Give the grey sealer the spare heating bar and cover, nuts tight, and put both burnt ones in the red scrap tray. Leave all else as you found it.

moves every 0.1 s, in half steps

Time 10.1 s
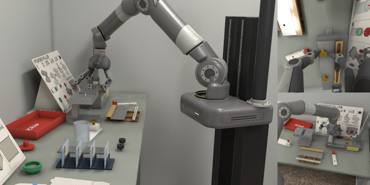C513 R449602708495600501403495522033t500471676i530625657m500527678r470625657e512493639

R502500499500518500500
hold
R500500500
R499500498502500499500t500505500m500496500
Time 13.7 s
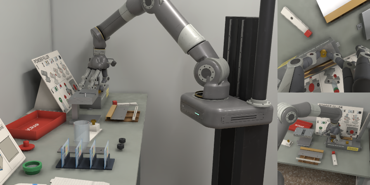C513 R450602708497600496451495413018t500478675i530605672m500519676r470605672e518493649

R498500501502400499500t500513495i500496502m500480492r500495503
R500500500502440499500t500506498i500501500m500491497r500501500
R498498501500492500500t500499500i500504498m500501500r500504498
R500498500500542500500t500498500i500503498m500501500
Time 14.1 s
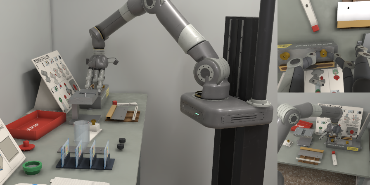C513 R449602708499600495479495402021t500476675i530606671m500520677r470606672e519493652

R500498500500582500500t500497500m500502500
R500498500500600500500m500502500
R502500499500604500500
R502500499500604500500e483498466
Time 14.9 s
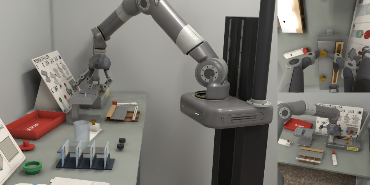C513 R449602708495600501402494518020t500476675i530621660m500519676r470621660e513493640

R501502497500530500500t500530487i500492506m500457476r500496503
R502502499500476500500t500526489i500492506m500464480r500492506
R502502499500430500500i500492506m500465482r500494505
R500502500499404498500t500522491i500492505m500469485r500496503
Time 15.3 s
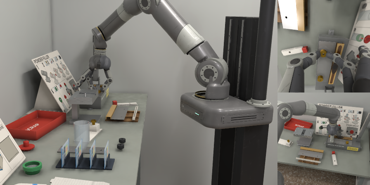C513 R450602708494600500401494491016t500478674i530611667m500517675r470610669e514492641

R500504500499396498500t500520492i500492505m500471486
R500504500500394500500t500518493i500492505m500474488r500498501
R500504500500394500500t500517494i500492505m500475489e509506527
R500504500499394498500i500493504
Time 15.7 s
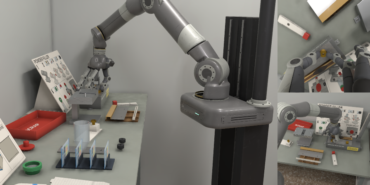C513 R449602708496600496437495422016t500478674i530601674m500517676r470608670e517492648

R500504500501394497500t500517494i500496502m500476490r500497502
R501504502500404500500t500513495i500499500m500482493
R499502503500446500500t500504499i500502499m500494498r500499500
R498500501500492500500t500499500m500500499r500502499
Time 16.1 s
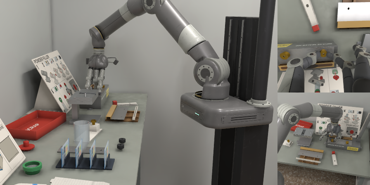C513 R449602708499600495484495401018t500477675i530600674m500519676r470605672e519494652

Rt500497500m500501500
Rt500497500m500502500
hold
hold
R503500501500544500500
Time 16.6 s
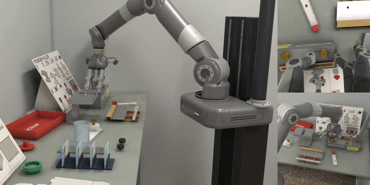C513 R449602708499600495482495402024t500474675i530601674m500521676r470608670e519494652

R503500501500590500500r500501499
R500500500500604500500
R500500500500602500500m500499499r500502499
R502500499500602500500r500505497
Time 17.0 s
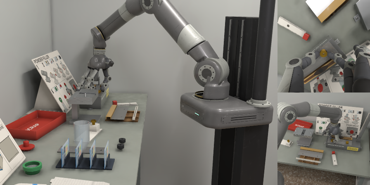C513 R449602708496600497421495439024t500474675i530601674m500521676r470606671e516493647

R502500499500602500500t500500501i500512492m500503502r500512491
R502500499500602500500i500523483m500502502r500516487
R500502500500602500500t500509497i500517488m500487496r500512491
R499502498500570500500t500523491i500504498m500466485r500505496
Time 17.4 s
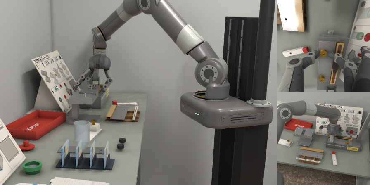C513 R450602708495600501401495514022t500475675i530619661m500521677r470619662e513493640

R499502498500520500500t500532485i500493505m500455474r500496503
R502502499500468500500t500528488m500461479r500492506e502500504
R502502499500424500500t500525489i500492506m500465482r500492506
R500502500500400500500t500520492i500492505m500471487r500492506
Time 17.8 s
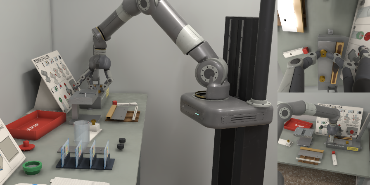C513 R450602708495600500400495498016t500478674i530612667m500518676r470614666e513493641

R500502500500394500500t500518493i500492505m500474488r500492505
R500502500502394499500t500515494i500493504m500477490r500493504
R500502500501394497500t500514495i500492504m500479491
R500502500499394498500t500513495i500493504m500480492r500494503
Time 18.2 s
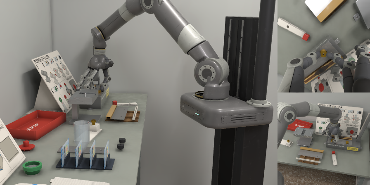C513 R450602708497600497432495426017t500478675i530603673m500518676r470605672e517493648

R501504502500396500500i500494503m500481493r500494503
R501502502500410500500t500509497i500498501m500487495r500497502
R501500502t500502499i500502499m500497499r500502499
R501500502500510500500t500499500i500504498m500501500r500504498
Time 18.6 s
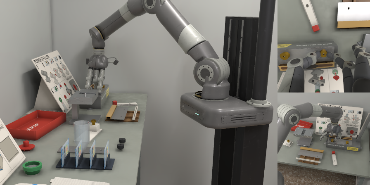C513 R450602708499600495485495401019t500478675i530598675m500520677r470601674e519494653

R500500500500560500500t500497500m500501500
R500500500500590500500t500496500m500502500
R500500500500600500500
R502500499500604500500m500501499
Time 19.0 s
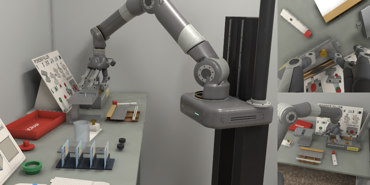C513 R449602708497600496439495421025t500474675i530601674m500522677r470604672e517493649

R502498499500604500500e482496464
R500498500500602500500t500501501i500524483m500500501r500521485
R499500498500602500500t500503501m500499502
R500502500500598500500
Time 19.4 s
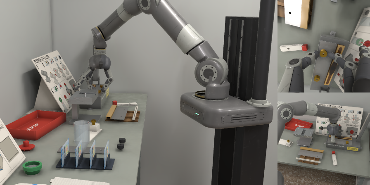C513 R450602708495600499401495489026t500473675i530613666m500523677r470615665e513492641

R500502500500560500500t500502500i500506495m500498500
R499504498500510500500t500510497i500497502m500486495r500498501
R500502500500458500500t500516494i500493506m500476490r500494505
R500500500500416500500t500513495i500493506m500481492r500493506
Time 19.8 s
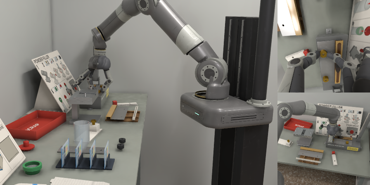C513 R450602708495600501401495511019t500477675i530621660m500519677r470621660e513493640

R500500500500398500500t500509497i500492506m500487495r500492506
R500500500500396500500t500508498i500492506m500488496r500492506
R500500500500398500500t500507498i500492506m500489496r500492506
R500500500500398500500i500492505r500492505
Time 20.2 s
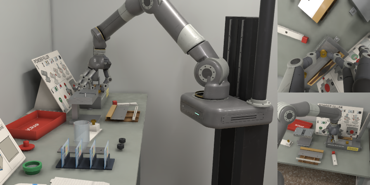C513 R449602708496600497416495445019t500477675i530613666m500519677r470613666e517492648

R501500502500396500500i500492505m500490496r500492505
R501500502500398500500t500507498i500493504m500490497r500492505e506508521
R500500500500422500500t500503499i500498501m500494498r500498501
R500498500500470500500t500499500i500504498m500499500r500504498
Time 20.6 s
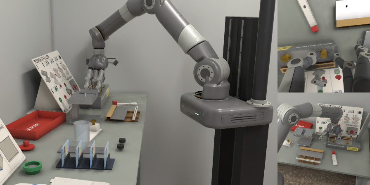C513 R450602708499600495478495403019t500477675i530604672m500520677r470604672e519494652

R500496500500522500500t500498500m500501500
R500496500500568500500t500497500m500502500
R500498500500596500500t500496500m500503500r500501499
R502500499500604500500
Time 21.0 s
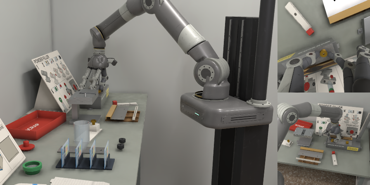C513 R449602708498600496453495412025t500475676i530609670m500522678r470609670e518493649

R502500499500604500500
R500500500500602500500i500506495m500502500r500507495
R499500498500602500500t500504500i500516487m500497500r500516488
R501502497500602500500
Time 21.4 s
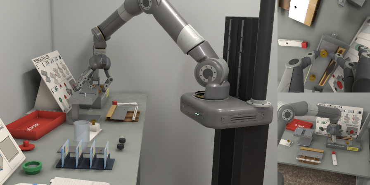C513 R450602708495600499402495483028t500473676i530615665m500524678r470616665e514492643

R499502498501594502500t500504500
R500502500501550502500t500507498i500501499m500489497r500501499
R500502500500498500500t500514495i500493505m500479491r500496503
R500500500500448500500t500515494i500492506m500477490r500492507
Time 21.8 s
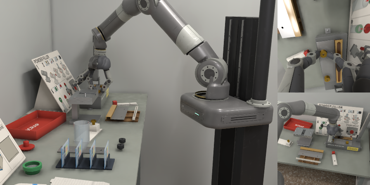C513 R450602708495600501402494521019t500477675i530622659m500519677r470621660e513493639

R500500500500412500500t500513496i500492506m500482493r500491507
R500500500500398500500t500511496i500492506m500483494r500493505e514500529
R500498500500396500500t500510497i500492505m500484495r500495504
R500500500502396499500i500492505m500485495r500494504
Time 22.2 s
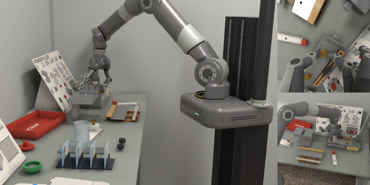C513 R450602708495600498413495450019t500477675i530611667m500519677r470611668e516492646

R501500502500398500500t500508498i500492505m500487496r500495503
R501500502499398498500t500507498i500493504m500489496
R499500503500398500500t500506498i500494504m500490496r500497502
R500500500500430500500t500503499i500499500m500495498r500500501
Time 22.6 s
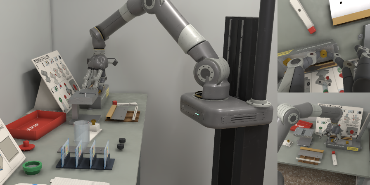C513 R450602708499600495475495403019t500477675i530603672m500520678r470606671e519493652

R500498500500480500500t500499500i500504498m500499500r500502499
R500496500500506500500t500498500m500501500r500501499
Rt500497500m500502500r500502499
Rt500496500i500501499m500503500r500502499
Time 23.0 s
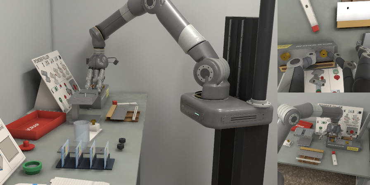C513 R450602708499600495482495402024t500475675i530606670m500522678r470604673e519493653

Rt500497500r500503498
Rm500502500r500503498
R499500498500510500500t500499500i500509494m500503500r500507495
R499500498500548500500t500499500i500514491r500509494
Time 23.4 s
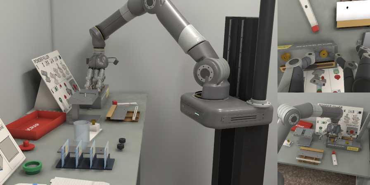C513 R450602708499600495479495402029t500472676i530608669m500525678r470608670e519493653

R500500500500586500500t500499500i500514491r500509493
R500500500500602500500t500499500i500509493m500501500r500508494
R502500499500604500500i500505496r500506495
R502500499500602500500t500499500
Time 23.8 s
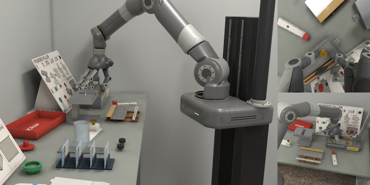C513 R449602708496600497419495441032t500472676i530621660m500527678r470617664e517492647

R502500499500602500500t500502500m500497500r500508493e479498463
R499500498500604500500t500504500i500502498m500495500
R497502499500600500500m500495500
R502502499500564500500t500504500m500496500
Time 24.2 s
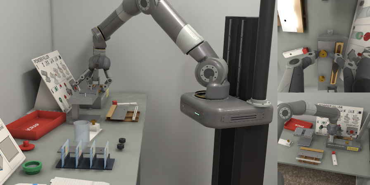C513 R449602708495600501401495516025t500474676i530623659m500523678r470622660e512493640

R502502499502514499500t500504499i500501499m500493498r500502498
R500500500502462499500t500511496i500498501m500482493r500498501
R500500500500420500500t500515494i500494505m500476489r500494505
R501500502500400500500t500513495i500492506m500480491r500492506
